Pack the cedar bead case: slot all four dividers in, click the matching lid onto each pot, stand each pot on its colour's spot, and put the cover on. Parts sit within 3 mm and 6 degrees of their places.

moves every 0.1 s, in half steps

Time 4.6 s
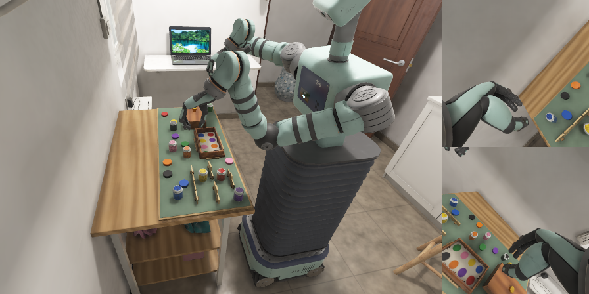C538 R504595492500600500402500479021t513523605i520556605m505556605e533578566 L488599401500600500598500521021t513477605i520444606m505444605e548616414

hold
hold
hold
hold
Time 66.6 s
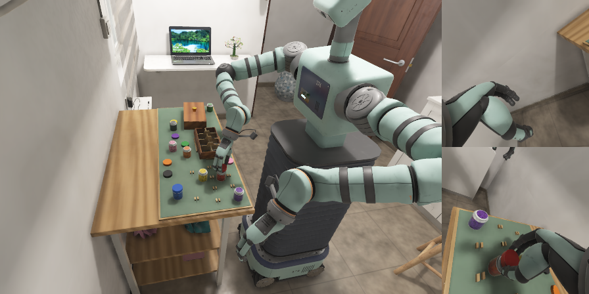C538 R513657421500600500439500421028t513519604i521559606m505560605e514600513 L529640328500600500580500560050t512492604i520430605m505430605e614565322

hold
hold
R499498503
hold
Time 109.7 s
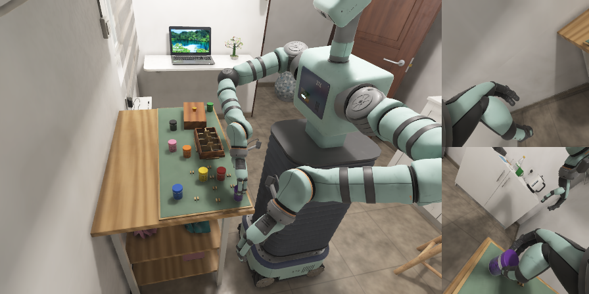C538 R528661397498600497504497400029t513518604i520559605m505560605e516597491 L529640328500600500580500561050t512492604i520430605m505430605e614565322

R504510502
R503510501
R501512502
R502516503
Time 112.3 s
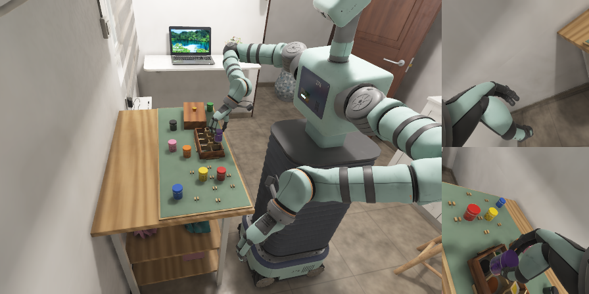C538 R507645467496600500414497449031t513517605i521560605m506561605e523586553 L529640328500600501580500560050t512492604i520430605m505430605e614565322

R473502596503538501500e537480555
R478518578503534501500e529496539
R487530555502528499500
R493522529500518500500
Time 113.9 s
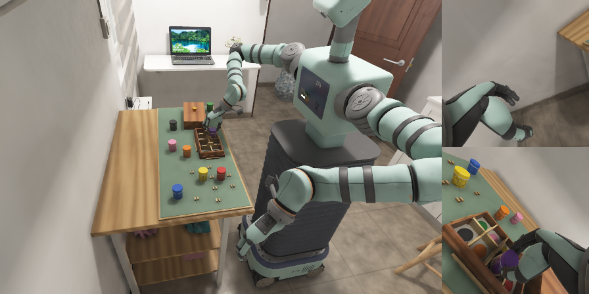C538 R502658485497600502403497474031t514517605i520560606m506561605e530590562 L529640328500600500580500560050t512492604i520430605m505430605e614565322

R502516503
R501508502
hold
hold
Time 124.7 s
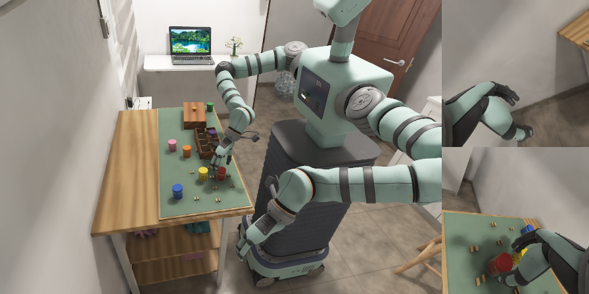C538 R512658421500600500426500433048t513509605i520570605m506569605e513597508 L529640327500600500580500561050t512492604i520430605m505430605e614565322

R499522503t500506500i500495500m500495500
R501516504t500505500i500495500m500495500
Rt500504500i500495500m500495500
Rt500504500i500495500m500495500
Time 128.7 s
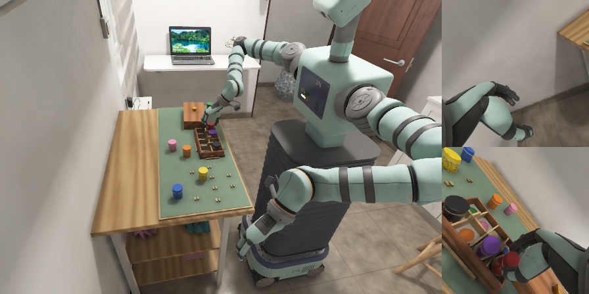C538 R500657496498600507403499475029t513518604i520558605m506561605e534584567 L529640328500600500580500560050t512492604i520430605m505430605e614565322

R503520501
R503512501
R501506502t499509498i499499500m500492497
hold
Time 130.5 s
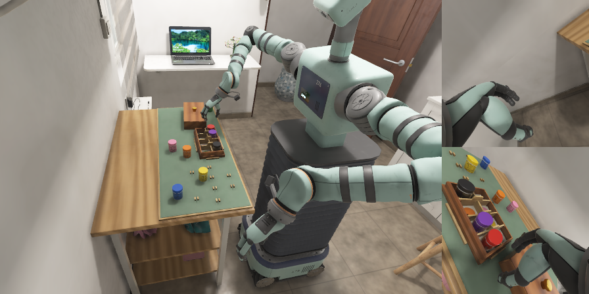C538 R499655513498600505413500451049t512508604i520570605m506570605e547572577 L529640328500600500580500561050t512492604i520430605m505430605e614565322

R496496575498466497500
R497496570498468497500
R498498564499470498500
R499498556499474498500
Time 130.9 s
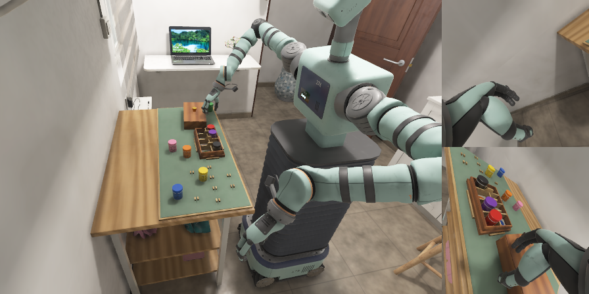C538 R498655528499600503427501432049t512508604i520570605m506570605e556564580 L529640328500600500580500561050t512492604i520430605m505430605e614565322

R498496550499478498500
R497498546500480500500
R498498547500478500500
R499498559499474498500
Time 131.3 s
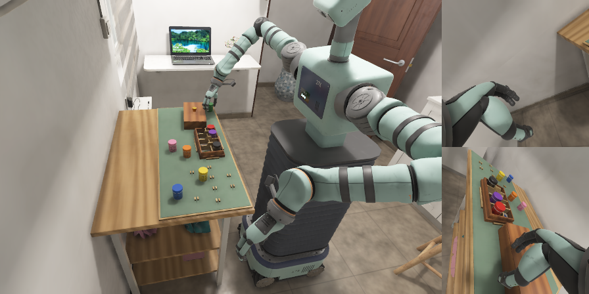C538 R498655539499600503439502421049t512508604i520570605m506570605e559562581 L529640328500600500580500560050t512492604i520430605m505430605e614565322

R499498566496470498500
R496498558496472498500
R497498548497476499500e501520504
R499500544500478500500e508530509
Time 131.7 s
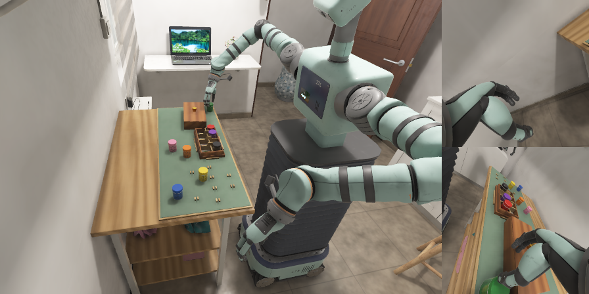C538 R497655551499600500456500410049t512508604i520570605m506570605e560565582 L529640328500600500580500560050t512492604i520430605m505430605e614565322

R500504550499476498500e510544510
R500506553499476498500e507554510
R501504538500484500500e504540507
R502500513e498514501
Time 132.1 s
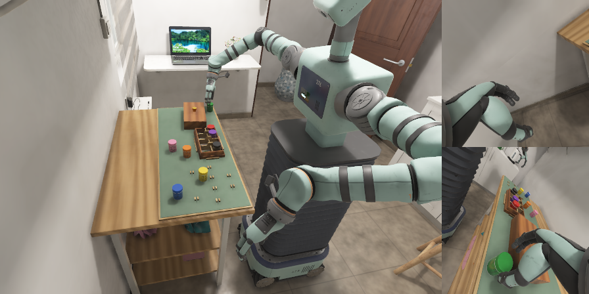C538 R497657560500600499469500405049t512508604i520570605m506570605e562574584 L529640328500600500580500561050t512492604i520430605m505430605e614565322

Re497504499
R501496497
hold
hold
hold
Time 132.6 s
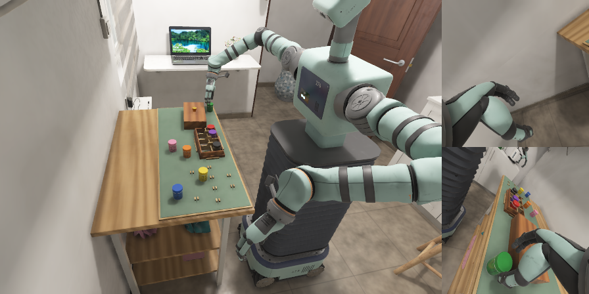C538 R496657560500600500469500405049t512508604i520570605m506570605e562574584 L529640328500600500580500560050t512492604i520430605m505430605e614565322

hold
R504498499
hold
hold
R502510499t500503500i500497500m500498500
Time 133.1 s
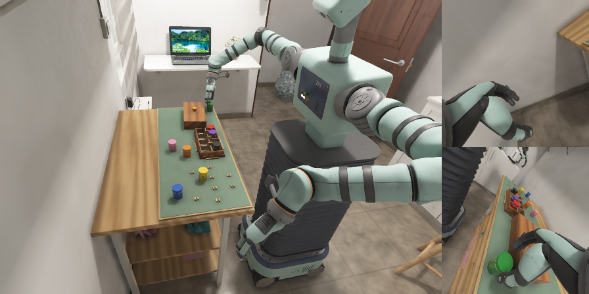C538 R497657560500600500469500405049t512508604i520570605m506570605e562574584 L529640328500600500580500561050t512492604i520430605m505430605e614565322

R502522496t500506500i500495500m500495500
R502522496e501530502
R503514501t500505500i500495500m500495500e504524502
R503506501t500504500i500496500m500495500
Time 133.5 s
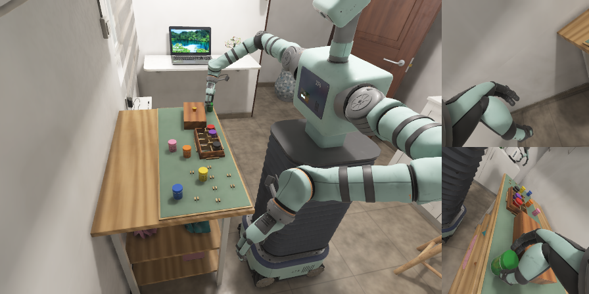C538 R497661560500600500469500405039t513514604i520565605m506565605e562579584 L529640328500600500580500561050t512492604i520430605m505430605e614565322

Rt500504500i500496500m500495500
Rt500504500i500496500m500495500
Rt500499500m499500500
Rt500501500i500501501m500499500
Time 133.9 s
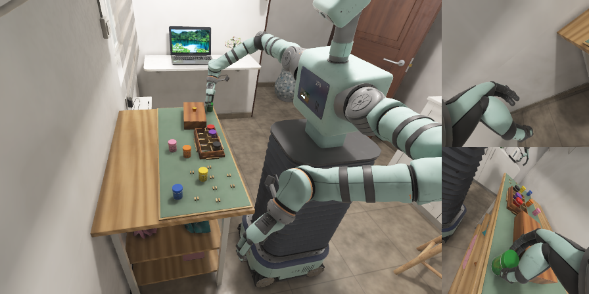C538 R497662560500600500469500405034t513515605i520561605m505562605e562579584 L529640328500600500580500561050t512492604i520430605m505430605e614565322

Rt500506499i500499500m500498499
R502492499t501511498i500498499m500495498
R501468494500498500500t501512498i499496499e504492502
R502442484500494500500t501510498m500495499e511482505
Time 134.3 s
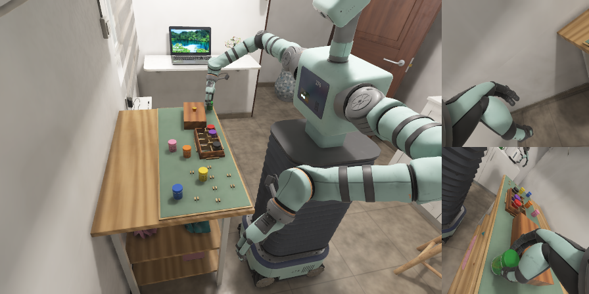C538 R496657559500600500470500404031t513517604i520561605m505561605e563578585 L529640328500600500580500560050t512492604i520430605m505430605e614565322

R504432456500488500500t500510498i499495499m500494499e506476501
R503434426500486500500e495474496
R501446405500486500500m500493498
R501462395499486498500
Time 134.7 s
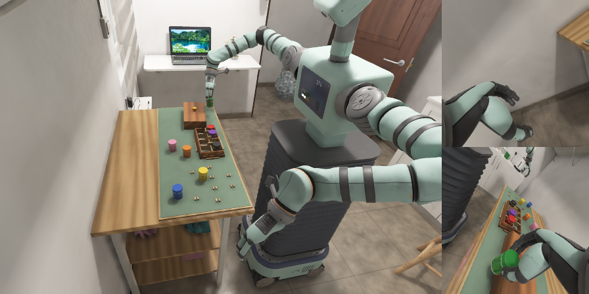C538 R496645541500600501480501402031t513517604i519561605m505561605e563573584 L529640328500600500580500561050t512492604i520430605m505430605e613565322

R500474393497484499500
R501484391498484501500
R501490391498486501500
R502494390498486501500
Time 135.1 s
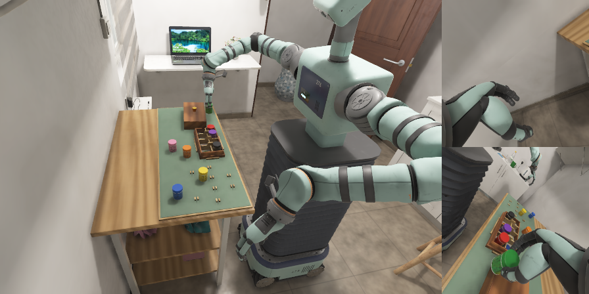C538 R496643517500600500492500400031t513517604i519561605m506561605e555580581 L529640328500600500580500561050t512492604i520430605m505430605e613565322

R502496390498486501500
R502496390498486501500
R502496390498484501500
R501494391498484501500
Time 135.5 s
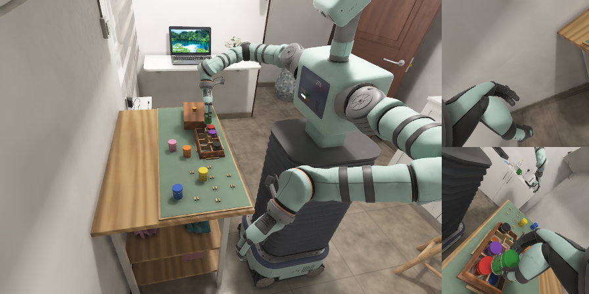C538 R496643493500600500504500400031t513517604i519561605m506561605e542590572 L529640328500600500580500561050t512492604i520430605m505430605e614565322

R501494391500486500500
R503496391500486500500
R502498392498486501500e442522421
R502502397498486501500
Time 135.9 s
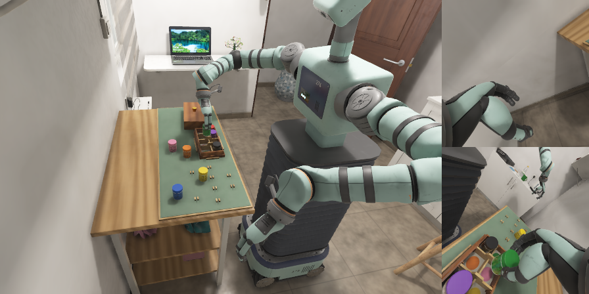C538 R495643468500600501515501401031t513517604i519561605m506561605e527596556 L529640328500600500580500561050t512492604i520430605m505430605e614565322

R502524424498488501500
R501542456498490501500
R502530482
R503508498
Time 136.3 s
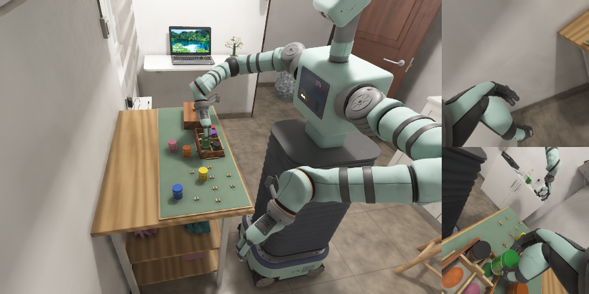C538 R495649459500600500521500402031t513517604i519561605m506561605e523602545 L529640328500600500580500560050t512492604i520430605m505430605e614565322

R502498503498500501500
hold
hold
hold
Ri500496500
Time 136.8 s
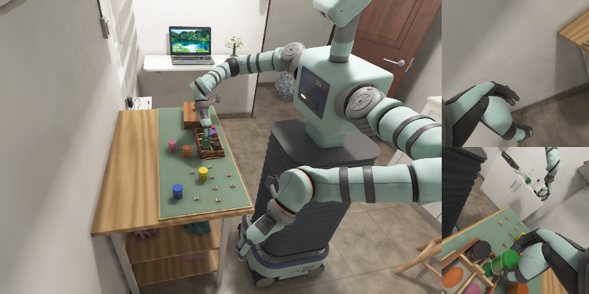C538 R495649459500600500521500402031t513517604i519561605m506561605e523602545 L529640328500600500580500561050t512492604i520430605m505430605e614565322

R501498504
hold
hold
R501496502
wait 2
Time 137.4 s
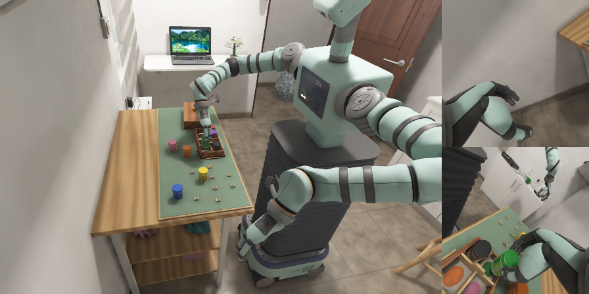C538 R495649459500600500521500402031t513517604i520561605m506561605e523602545 L529640328500600500580500561050t512492604i520430605m505430605e614565322

R504504502501500497500
R505514504499500496500
R504524502
R504532502499500498500
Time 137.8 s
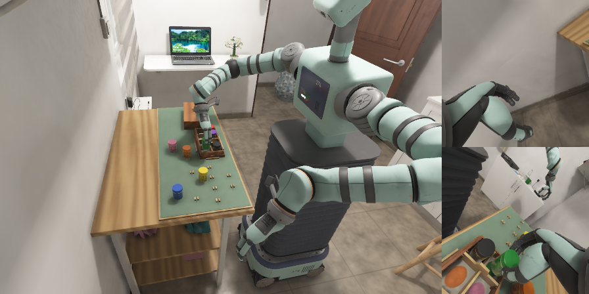C538 R496654459502600500521499402031t513517604i520561605m506561605e524604545 L529640328500600500580500561050t512492604i520430605m505430605e614565322

R502532503
R501528502
R501522502
R503512501
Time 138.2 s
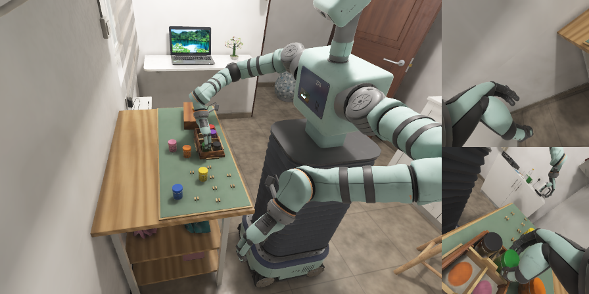C538 R496660459503600500521499402031t513517604i520561605m506561605e525608544 L529640328500600500580500560050t512492604i520430605m505430605e614565322

R503504501
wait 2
R501498502t500505499i500498499m500497499
R501496502t501500500i500500501m500499500
Rt500499500i500501500m500501500
Rt500499500i500502500m500502500
R501492502t500498500i500502500m500502500
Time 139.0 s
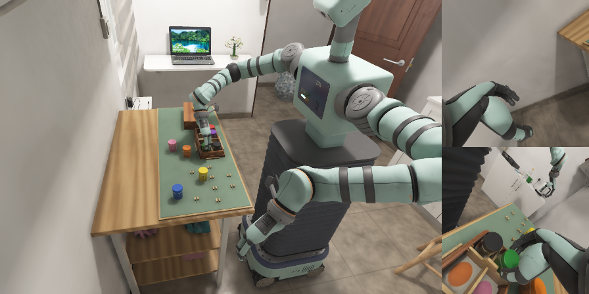C538 R496660459503600500521499402034t513515604i520562605m506562605e525609543 L529640328500600500580500561050t512492604i520430605m505430605e614565322

R501486502t500497500i500503500m500503500
R501478502t500493500i500508500m500507500
R501474502500502500500
R490482500500516500500
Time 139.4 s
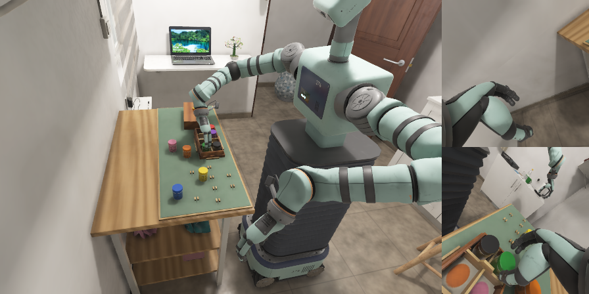C538 R496657459503600500520499402046t513510604i520569606m506569605e524607544 L529640328500600500580500561050t512492604i520430605m505430605e614565322

R476492497500532500500
R471496493501538502500m500501500
R471496493501538502500
R471496493499536503500
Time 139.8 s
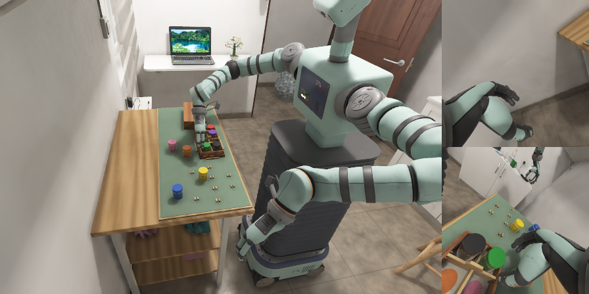C538 R489656458502600500494500400050t513508604i520571605m506570605e524605544 L529640328500600500580500561050t512492604i520430605m505430605e614565322

R469496494499536503500
R471498493499538503500
R471498493499538503500
R472498495501538502500
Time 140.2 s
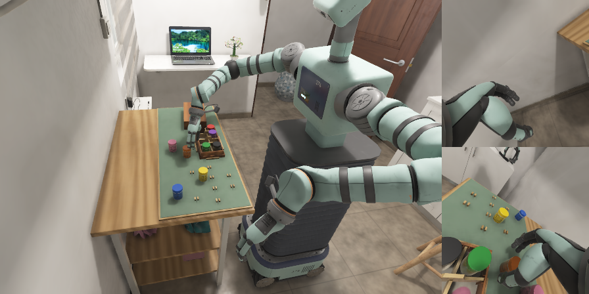C538 R482656456501600499466500406050t513508604i520571605m506570605e523605543 L529640328500600500580500561050t512492604i520430605m505430605e614565322

R471498496501538502500
R469498494499538503500
R474498494499536503500
R484498498501522502500
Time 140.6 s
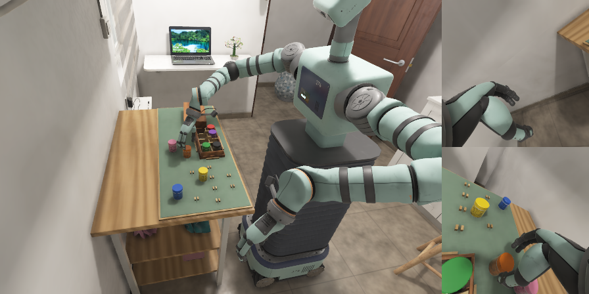C538 R476656455500600500441500420050t513508604i520571605m506570605e522606539 L529640328500600500580500561050t512492604i520430605m505430605e614565322

hold
R501498502
hold
Rt500504500i500497500m500497500
R503510501t500506500i500495500m500495500
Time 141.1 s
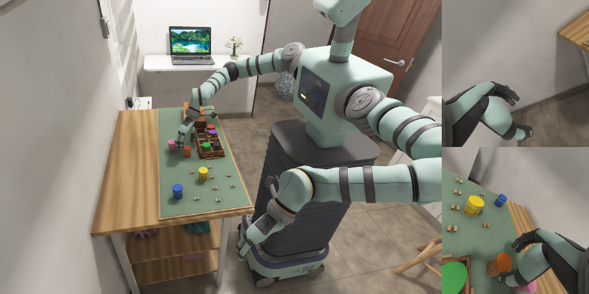C538 R475656454500600500438500421049t513509604i520570605m506570605e522606539 L529640328500600500580500561050t512492604i520430605m505430605e614565322

R504524502
R502522503t500505500i500495500m500495500
R501514502t500504500i500495500m500495500
R501508502t500504500i500495500m500495500
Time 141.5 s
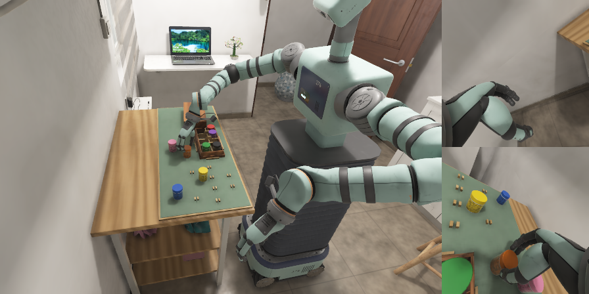C538 R475661454500600500438500421036t513515604i520564606m506564605e522609538 L529640328500600500580500561050t512492604i520430605m505430605e614565322

Rt500504500i500494500m500495500
Rt500499500i500494500m500498500
Rt500501500i500499500
Rt500506499i499498499m500498499
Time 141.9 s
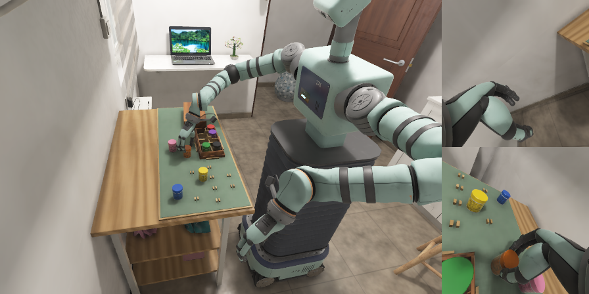C538 R475662454500600500438500421033t513514605i520560606m506561605e523609538 L529640328500600500580500561050t512492604i520430605m505430605e614565322

Rt501512498i499497499m500496499
Rt501512498i499495499
R502486503498504501500i500494499m499494499
R505466504498510501500
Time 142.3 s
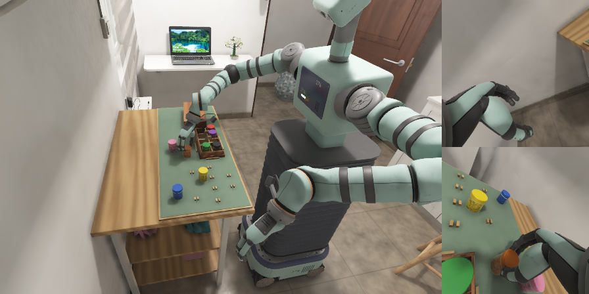C538 R475661455500600500437500422031t513517604i520560605m506561605e523609538 L529640328500600500580500561050t512492604i520430605m505430605e614565322

R512446507500518500500
R523434516500526500500t500511498
R537436526500530500500
R552450534500532500500
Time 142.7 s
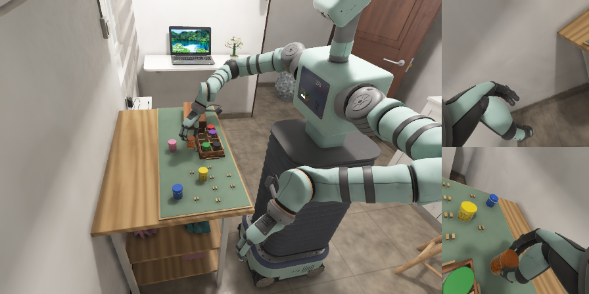C538 R480649458499600500424499435031t513517604i521560605m505560606e523604543 L529640328500600501580500560050t512492604i520430605m505430605e614565322

R562466542500532500500
R568482546502532499500
R570494547501532497500
R570500547501532497500
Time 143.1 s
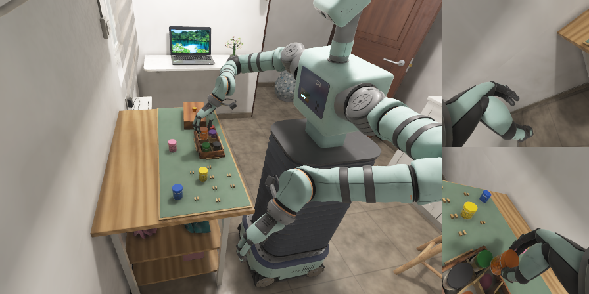C538 R494644467499600499411499455031t512517604i521560605m505560606e527602552 L529640328500600500580500560050t512492604i520430605m505430605e614565322

R562510542502532499500
R547526531502528499500
R530528519502520499500
R513514508
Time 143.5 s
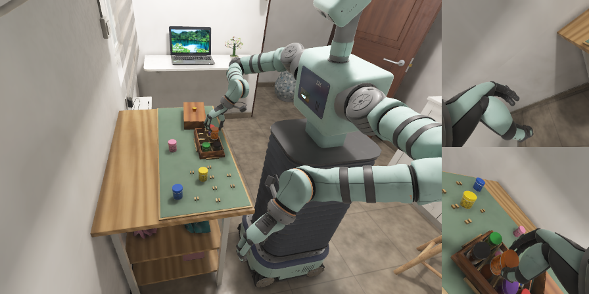C538 R504649473499600500403499474031t512517604i521560605m505560606e530606555 L529640328500600500580500561050t512492604i520430605m505430605e614565322

hold
hold
hold
hold
R502506503504500502500
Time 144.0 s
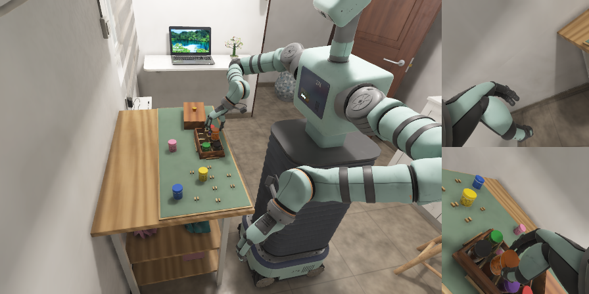C538 R505649473500600500403500475031t512517604i521560605m505560606e530606555 L529640328500600500580500560050t512492604i520430605m505430605e614565322

R501514502506500505500
R503524501505500504500
R501532502
R501532502
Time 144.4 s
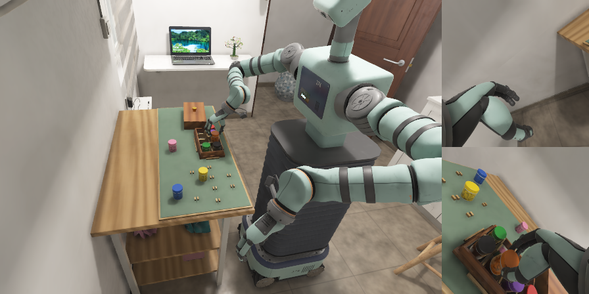C538 R505655474498600504403499475031t512517604i521560605m505560606e531610553 L529640328500600500580500561050t512492604i520430605m505430605e614565322

R501528502
R501520502e502506499
R504512502
R501504502
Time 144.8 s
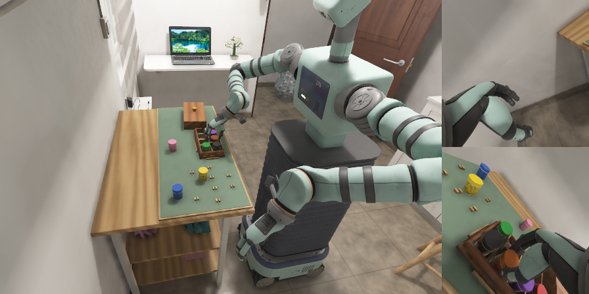C538 R505660474497600504403498475031t512517604i521560605m505560606e532612553 L529640328500600500580500561050t512492604i520430605m505430605e614565322

R501500502
hold
Rt502511499i498494499m501494498
Rt502508499i499495499m501495498
R501498502t500503500i500498500m500498500
Rt499500500i501501500m499501500
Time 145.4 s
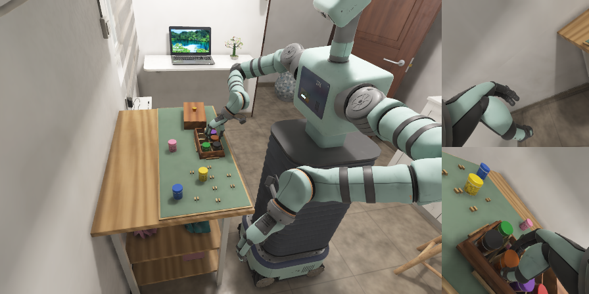C538 R505660474497600504403499475032t513516605i520560606m505561606e532612553 L529640328500600500580500561050t512492604i520430605m505430605e614565322

R501496502t500499500i500502500m499502500
Rt500498500i500502500m500502500
R501492502t500498500i500503500m500502500
R501488502t500495500i500507500m500506500
R501480502t500493500i500509500m500508500
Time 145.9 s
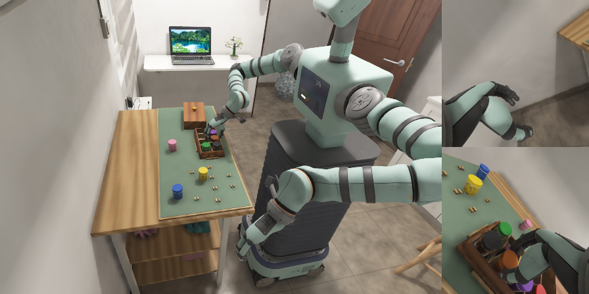C538 R504659474498600504403499475039t512513605i521564606m505564606e532611553 L529640328500600500580500561050t512492604i520430605m505430605e614565322

R501472494500498500500t500495500
R494476463499486498500i500503500
R488484429499474498500
R484488405499468498500
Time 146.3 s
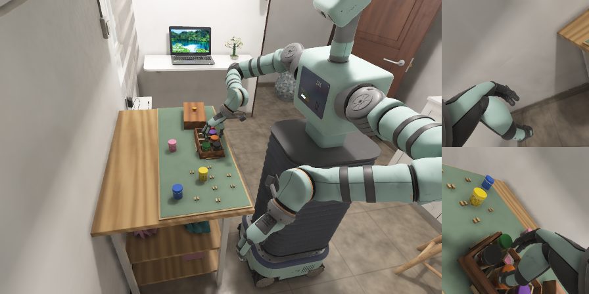C538 R503655465498600503406499465050t512508605i521571606m505571606e528610547 L529640328500600500580500561050t512492604i520430605m505430605e614565322

R481492394497464499500
R483496393496462498500e467496423
R483496393496462498500
R481496394497462499500
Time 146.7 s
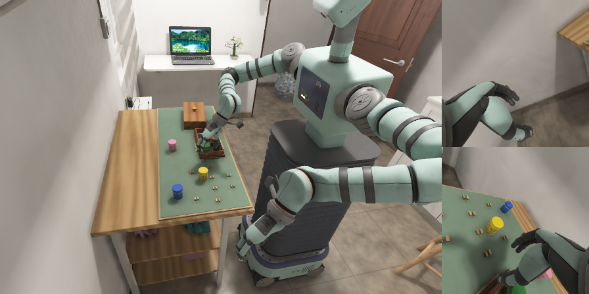C538 R498655442500600502419501441050t512508605i521571606m505571606e520610530 L529640328500600500580500561050t512492604i520430605m505430605e614565322

R481500397496462501500
R484504409494468499500
R489506427497474499500
R495504460497484499500
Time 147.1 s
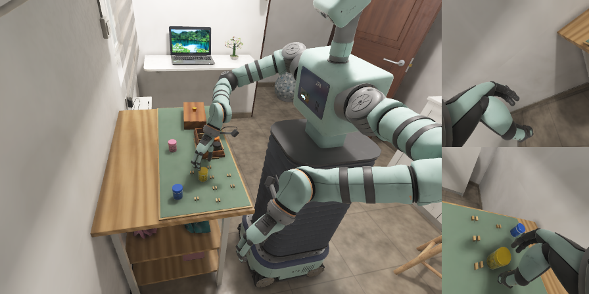C538 R494656421500600501436501423050t512508605i521571606m505571606e518609513 L529640327500600500580500561050t512492604i520430605m505430605e614565322

R499500488
hold
hold
R502512503t501503500i499498500m500497500
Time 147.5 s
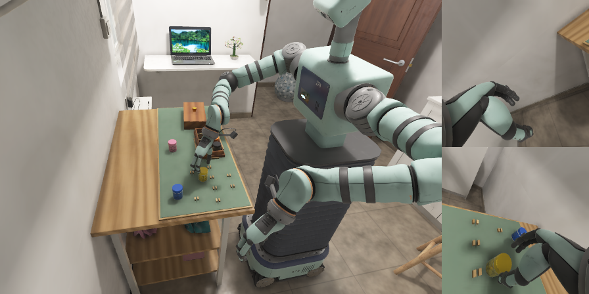C538 R494656420501600500438500421050t512508605i521571606m505571606e518609512 L529640328500600500580500560050t512492604i520430605m505430605e614565322

R503526505499500503500t501505500i499495500m500495500
R505524504m500495500
R504514502t500505500i500495500m500495500
R501506502t500504500i500495500m500494500
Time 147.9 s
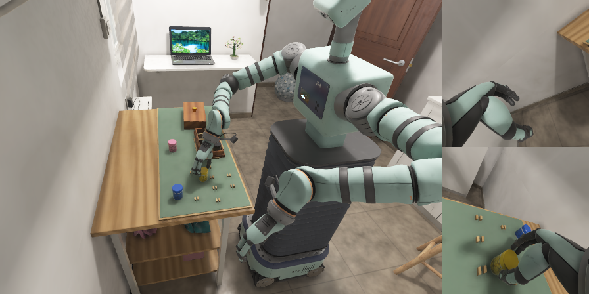C538 R495661420499600500438500421040t513513605i520566606m505565606e519612512 L529640328500600500580500561050t512492604i520430605m505430605e614565322

Rt500504500i500494500m500494500
Rt500504500i500494500m500494500
Rt500499500i500494500m500499500
Rt500502499i500498499m500498499
